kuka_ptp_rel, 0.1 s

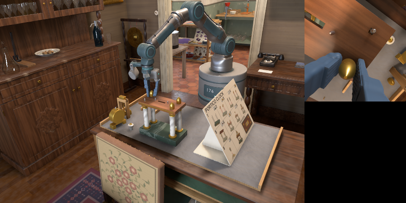R joints 16 45 75 0 60 147, 667 -184 236, 0 1 -100, 28 -96 -1, 24. Torso joints 299. Base. Camera 1615 543 796, -71 -54 -45, -58 82 -6

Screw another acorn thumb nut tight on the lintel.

PTP_REL {A1 0.05, A2 -0.21, A3 0.41, A4 -0.06, A5 -0.21, A6 5.09}
GRIP(34.6)
